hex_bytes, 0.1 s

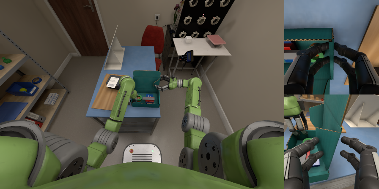R 120 579 480, -91 30 29, 24 -17 96, 47, tips 18 -35 147, 18 28 146, -18 28 146, -18 -28 146. L -82 667 385, 1 98 17, -100 0 9, 2, tips 19 8 145, 18 -10 145, -18 -8 145, -18 10 146. Base. Head 0 57. Camera 1569, 0 84 54, 100 0 0

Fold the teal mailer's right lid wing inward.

8147F8834800800800BC7800800800800800800800800800800800800800800800800800800FFF800800800800800800800800800800800800800800800800800
